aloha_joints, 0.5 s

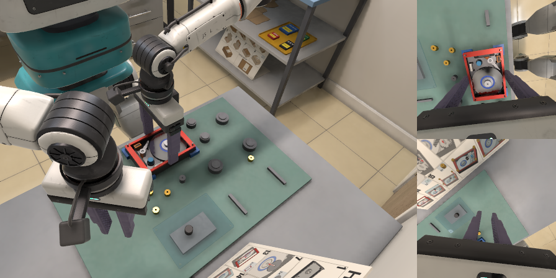R joints 107 29 -110 77 -72 82 -87, 545 -178 136, 0 0 -100, -75 -67 0, 28. L joints 92 18 -100 105 89 -80 -6, 387 21 47, 0 0 -100, -100 5 0, 101. Torso joints 347. Base. Camera 767 -222 634, -42 46 -78, 66 75 9
[1.604, 0.306, -1.752, 1.828, 1.556, -1.396, -0.105, 0.79, 1.876, 0.501, -1.926, 1.348, -1.263, 1.438, -1.521, 0.22, 0.347, 0.000, 0.000, 0.000]

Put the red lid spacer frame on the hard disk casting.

[1.602, 0.305, -1.753, 1.827, 1.553, -1.395, -0.105, 0.90, 1.876, 0.501, -1.926, 1.348, -1.263, 1.438, -1.521, 0.22, 0.347, 0.000, 0.000, 0.000]
